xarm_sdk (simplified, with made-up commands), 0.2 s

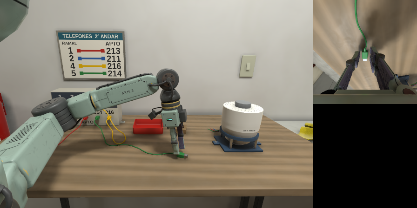R 669 -250 38, -4 -17 -98, 98 -18 0, 28. Base. Camera 134 -243 362, 95 12 -29, 13 -99 1
arm.set_servo_cartesian([669.2, -250.4, 38.0, -179.8, 10.2, 79.8])
arm.set_gripper_position(198)
base.move(0.0, 0.0, 0.0)

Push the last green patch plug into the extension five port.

arm.set_servo_cartesian([669.7, -249.3, 24.6, -179.8, 10.2, 79.5])
